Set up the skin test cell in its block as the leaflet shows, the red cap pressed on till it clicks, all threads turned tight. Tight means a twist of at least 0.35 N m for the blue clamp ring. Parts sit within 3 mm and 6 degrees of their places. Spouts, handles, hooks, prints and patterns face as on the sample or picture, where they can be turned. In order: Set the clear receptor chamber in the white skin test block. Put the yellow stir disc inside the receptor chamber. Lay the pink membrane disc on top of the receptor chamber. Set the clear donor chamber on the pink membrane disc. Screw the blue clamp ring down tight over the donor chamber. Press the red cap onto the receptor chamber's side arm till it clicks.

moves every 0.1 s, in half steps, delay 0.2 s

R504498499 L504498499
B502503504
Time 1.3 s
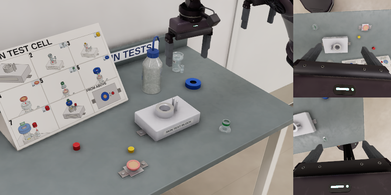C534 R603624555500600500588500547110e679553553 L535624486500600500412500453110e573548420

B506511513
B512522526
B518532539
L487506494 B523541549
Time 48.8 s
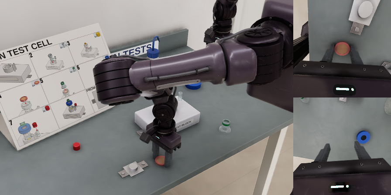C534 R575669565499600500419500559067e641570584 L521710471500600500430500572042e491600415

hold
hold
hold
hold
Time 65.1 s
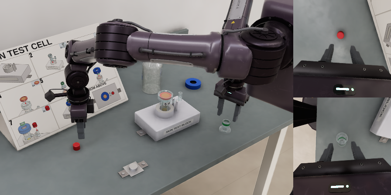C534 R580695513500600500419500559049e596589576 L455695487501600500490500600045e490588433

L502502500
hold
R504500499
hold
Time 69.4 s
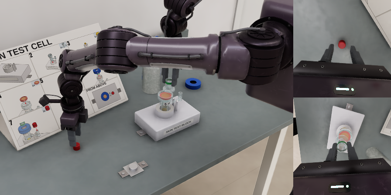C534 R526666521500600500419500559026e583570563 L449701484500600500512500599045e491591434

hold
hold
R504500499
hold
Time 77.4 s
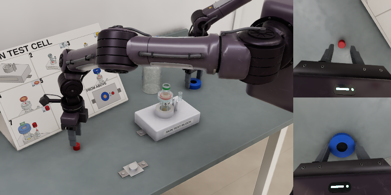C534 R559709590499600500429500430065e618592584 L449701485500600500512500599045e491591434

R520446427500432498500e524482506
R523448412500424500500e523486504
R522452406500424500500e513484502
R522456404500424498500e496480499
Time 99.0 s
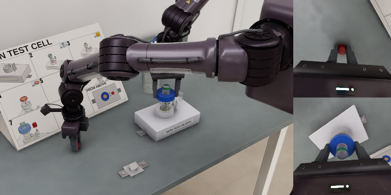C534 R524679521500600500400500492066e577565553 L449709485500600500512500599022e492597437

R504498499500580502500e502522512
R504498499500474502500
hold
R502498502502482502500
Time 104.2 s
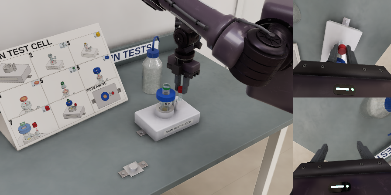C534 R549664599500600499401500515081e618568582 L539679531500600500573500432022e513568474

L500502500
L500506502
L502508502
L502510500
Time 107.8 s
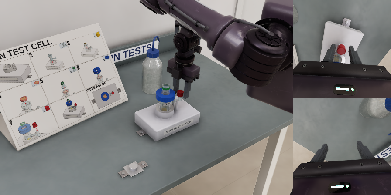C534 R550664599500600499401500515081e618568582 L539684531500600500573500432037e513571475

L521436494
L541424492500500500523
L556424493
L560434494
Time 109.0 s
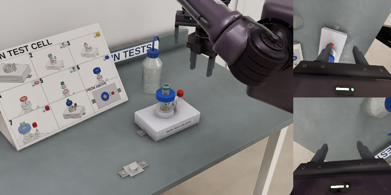C534 R549664599500600499401500515081e618568582 L555659531500600500573500432060e518557473

hold
hold
hold
hold
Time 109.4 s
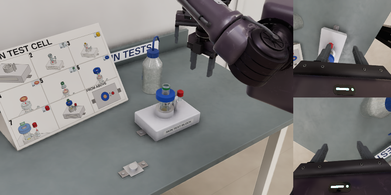C534 R550664599500600499401500515081e618568582 L555659531500600500573500432060e518557473

hold
hold
hold
hold
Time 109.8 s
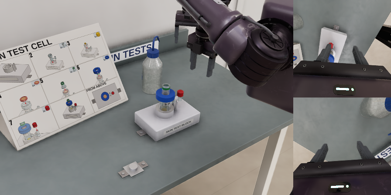C534 R549664599500600499401500515081e618568582 L555659531500600500573500432060e518557473

done
